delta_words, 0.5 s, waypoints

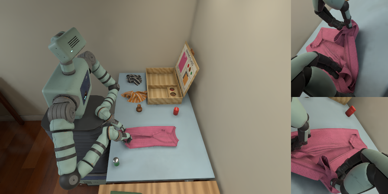R -111 994 591, 0 100 0, 91 0 41, 0, tips 13 35 102, 16 48 104, 4 48 104. L -172 1025 692, 5 100 -1, -98 5 21, 41, tips 13 -13 104, 18 -66 105, 3 -66 105. Base. Camera 1042, 1 70 72, 100 -2 0

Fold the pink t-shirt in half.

R down 1 tipaway 0 close 1t502519491i501485493m500495497 L down 4 ccw 2 tipright 1 open 1t500500500i501501500m500501500 B501500500
